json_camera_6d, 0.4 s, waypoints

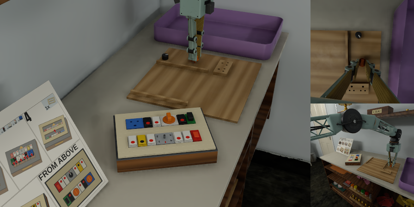R 151 -194 1555, 2 83 56, 50 -49 72, 25. Base. Camera 758, -1 -83 -56
{"arm": {"position": [0.151, -0.194, 1.555], "rotation": [-0.867, -0.265, 0.422, 0.498, -0.489, 0.716], "gripper": 0.025}, "base": [0.000, 0.000, 0.000]}

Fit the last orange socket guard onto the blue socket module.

{"arm": {"position": [0.151, -0.192, 1.556], "rotation": [-0.870, -0.265, 0.415, 0.492, -0.496, 0.715], "gripper": 0.015}, "base": [0.000, 0.001, 0.000]}
